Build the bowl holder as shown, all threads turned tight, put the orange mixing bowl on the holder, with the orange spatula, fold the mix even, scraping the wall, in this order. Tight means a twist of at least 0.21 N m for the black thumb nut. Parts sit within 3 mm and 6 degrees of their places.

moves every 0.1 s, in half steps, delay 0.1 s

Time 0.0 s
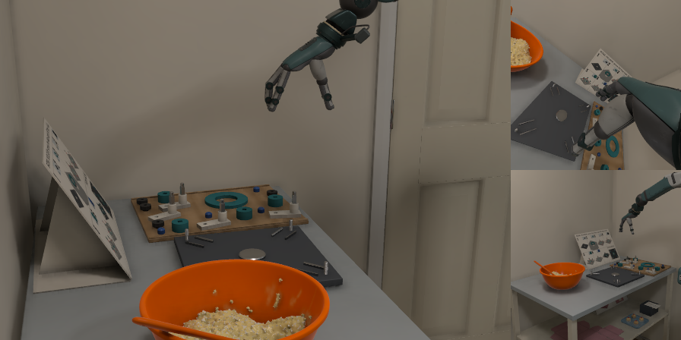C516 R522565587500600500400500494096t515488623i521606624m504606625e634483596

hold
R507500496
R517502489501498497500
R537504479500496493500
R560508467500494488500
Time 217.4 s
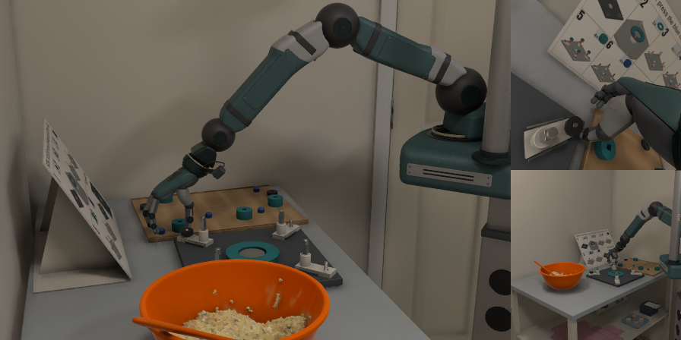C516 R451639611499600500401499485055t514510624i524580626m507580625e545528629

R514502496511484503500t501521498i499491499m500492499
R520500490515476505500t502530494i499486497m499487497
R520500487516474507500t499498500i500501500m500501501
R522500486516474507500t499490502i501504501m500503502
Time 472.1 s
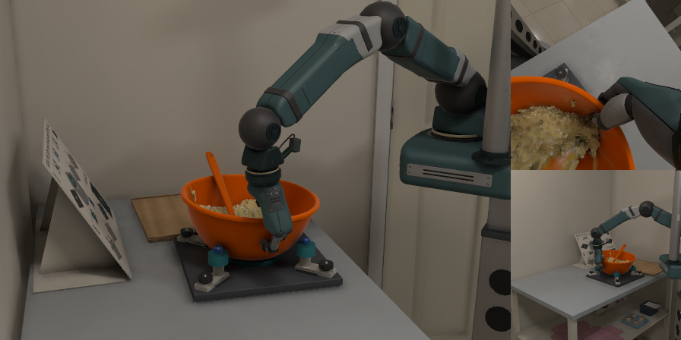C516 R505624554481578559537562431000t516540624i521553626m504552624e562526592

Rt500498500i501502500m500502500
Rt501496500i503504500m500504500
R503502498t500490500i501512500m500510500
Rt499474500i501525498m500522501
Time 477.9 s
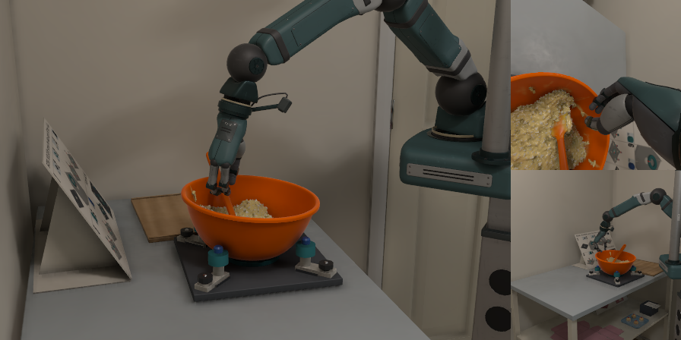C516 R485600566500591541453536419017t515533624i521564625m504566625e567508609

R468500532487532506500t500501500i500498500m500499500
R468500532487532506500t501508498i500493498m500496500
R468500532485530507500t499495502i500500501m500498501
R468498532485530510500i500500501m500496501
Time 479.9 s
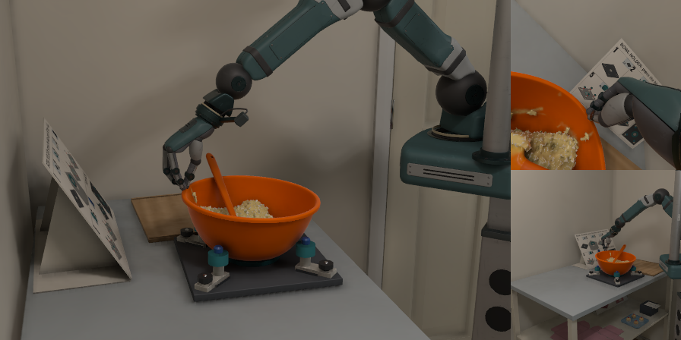C516 R462606587499600500405499470000t514544624i522551625m504550624e561508621

R501524502t503520491i498487494m501495497
R500524500t505531484i498480490m501491495
R498526501t506531483i499479489m501491495
Rt506530484
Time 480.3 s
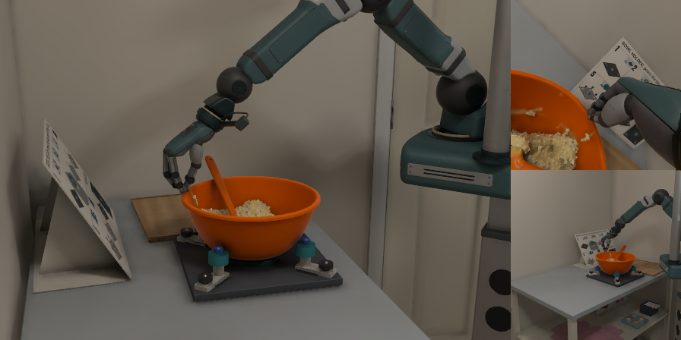C516 R462608587499600500404499470000t514545623i520551625m505550624e560509621

hold
hold
R500512504
R500504504
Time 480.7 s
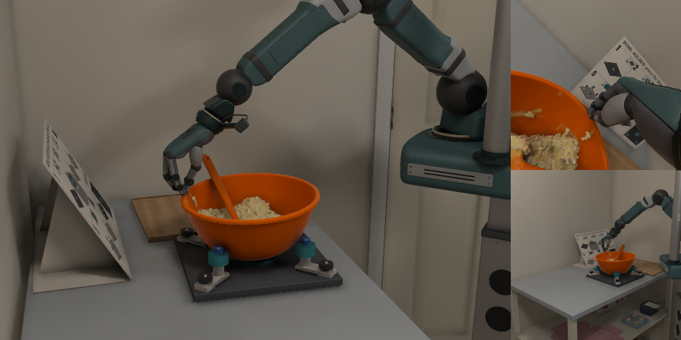C516 R462609586499600500405499470000t514547623i521551625m505550624e560510621

R500494504
R499494506
hold
R500498500
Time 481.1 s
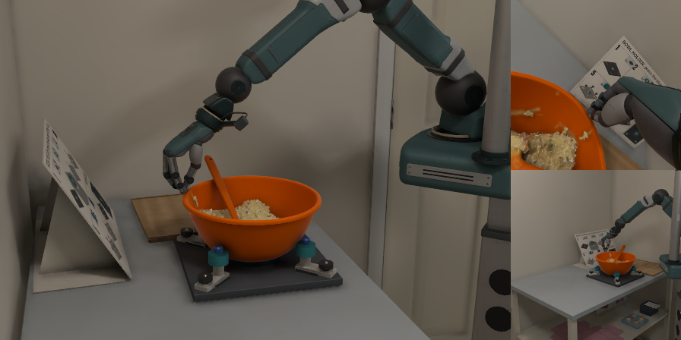C516 R462608587500600500404500470000t514547623i521551625m505550624e560509621

hold
hold
hold
hold
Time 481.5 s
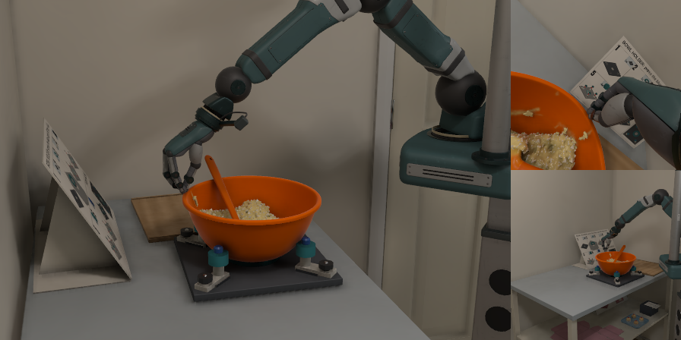C516 R462608587500600500405500470000t514547623i521551625m505550624e560509621

Rt505524487i499482491m500493496
Rt503516492i499487494m499496498
Rt502509495i501493497m499499499
R500498500t501501499i502498500m499501501
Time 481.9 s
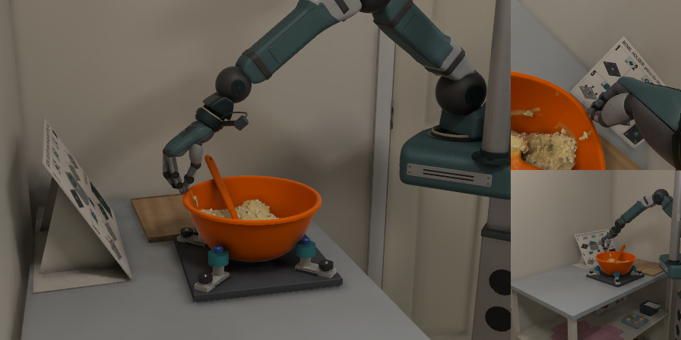C516 R462608587500600500405500470000t513546623i521551625m504551624e560509621

R504482500t501498499i501501500m499502501
R511464495t500498500
R529448486500496500500t500497500i500501500m499503501
R548442479500494500500t500494501i500504501m500504501
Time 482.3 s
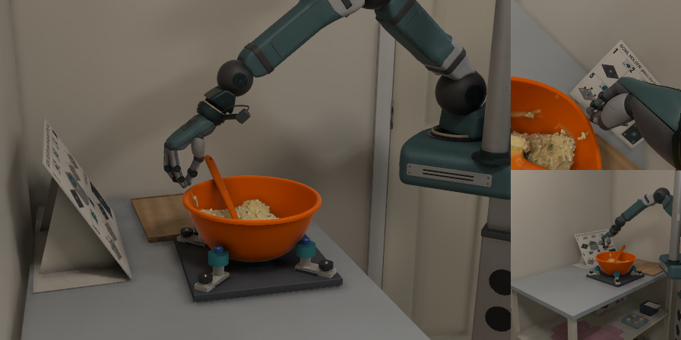C516 R463603586500600500405500470000t514543622i523552625m503552625e562507622

R563438472500492500500t500486501i501513501m501511500
R566438470500492500500t501492501i499507500m501505500
R565440469499490498500t501486501i499513500m501512500
R560446472501492497500t501495501i499504500m500504500
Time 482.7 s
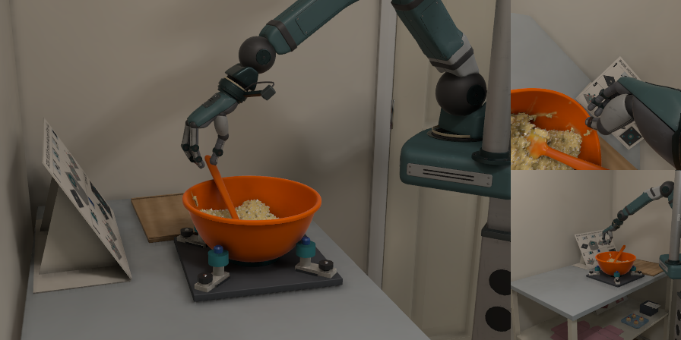C516 R476590581499600500407499464013t514533623i522561626m503561626e573498623

R547458478501492497500t500492501i499508500m500508500
R531472485
R515486490500498500500t500497500i500503500
R506496494t501499500
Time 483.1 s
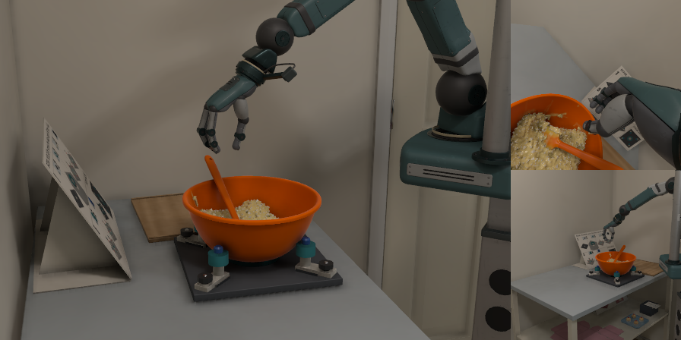C516 R485583577500600500408500460029t514525624i521570626m504569626e583492624

hold
Ri499499499
hold
hold
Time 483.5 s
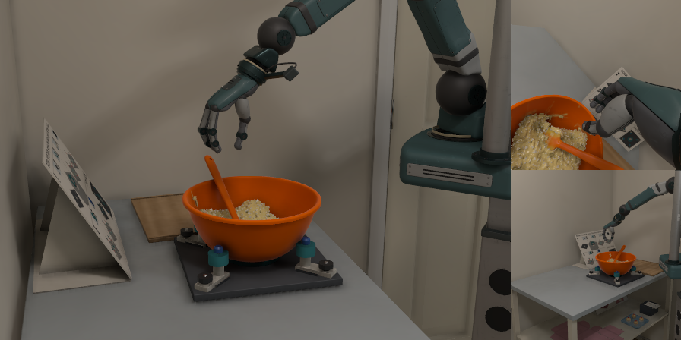C516 R485582577500600500408500460030t515524624i521569626m504569626e583492624

hold
hold
hold
hold
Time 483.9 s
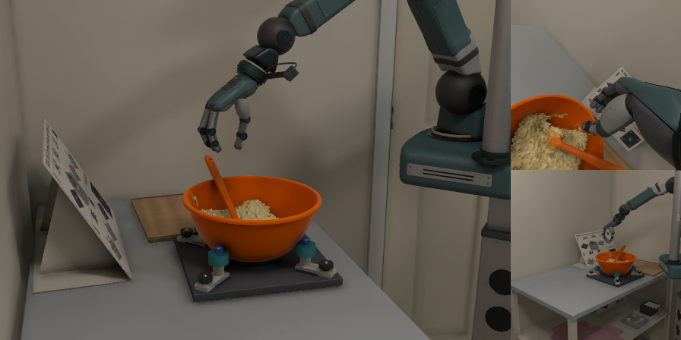C516 R485582577500600500408500460030t515524624i521569625m504569626e583492624

hold
hold
B493500505
B479500515
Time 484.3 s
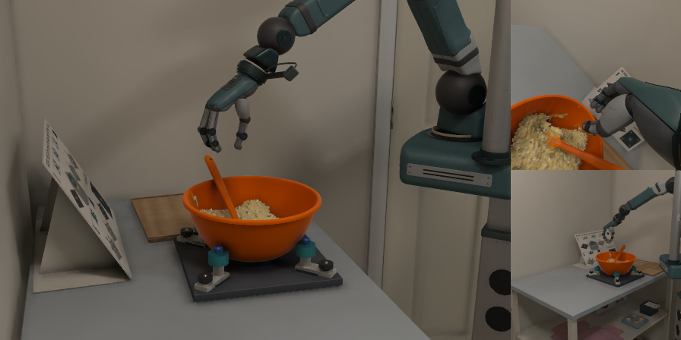C516 R485583576500600500408500460030t515524624i521569625m504569626e583492624

B463499527
R508496495 B452498536
R505498497 B448498539
R501500502500500500500 B453498534
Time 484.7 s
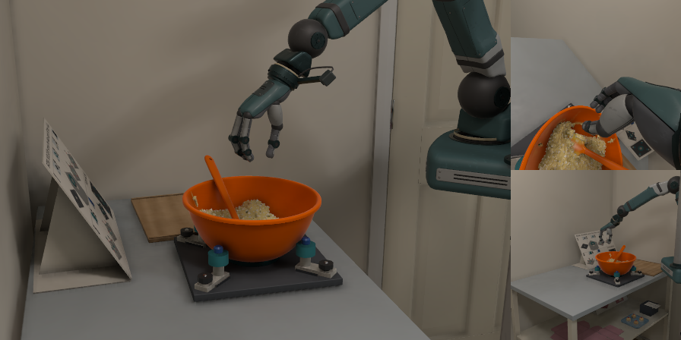C516 R508582553500600500413500451030t515524624i521569625m504569626e601492610

B465499525
B481500513
R493502504
hold
